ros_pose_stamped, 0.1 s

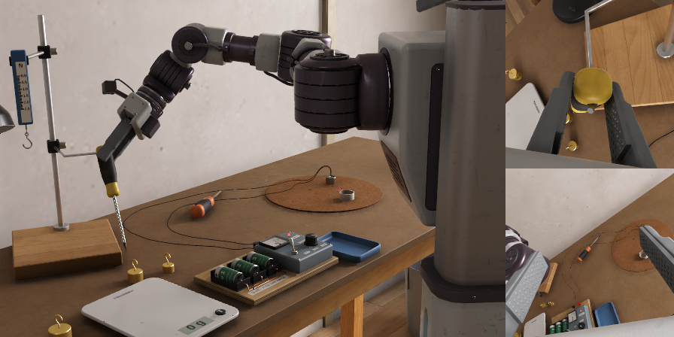R 472 -62 456, 67 66 -34, 56 -75 -35, 104. L 399 606 193, -42 59 -69, 85 -1 -53, 32. Camera -985 356 573, 96 -3 -28, -4 -100 -2
right_pose: {position: {x: 0.4724, y: -0.0624, z: 0.4562}, orientation: {x: -0.804, y: -0.162, z: -0.478, w: 0.315}}
right_gripper: {position: 0.1040}
left_pose: {position: {x: 0.3991, y: 0.6061, z: 0.1932}, orientation: {x: -0.711, y: -0.582, z: -0.028, w: 0.394}}
left_gripper: {position: 0.0322}

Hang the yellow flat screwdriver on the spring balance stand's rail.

right_pose: {position: {x: 0.4724, y: -0.0625, z: 0.4562}, orientation: {x: -0.804, y: -0.163, z: -0.478, w: 0.315}}
left_pose: {position: {x: 0.3960, y: 0.6153, z: 0.1943}, orientation: {x: -0.693, y: -0.574, z: -0.042, w: 0.434}}
left_gripper: {position: 0.0000}
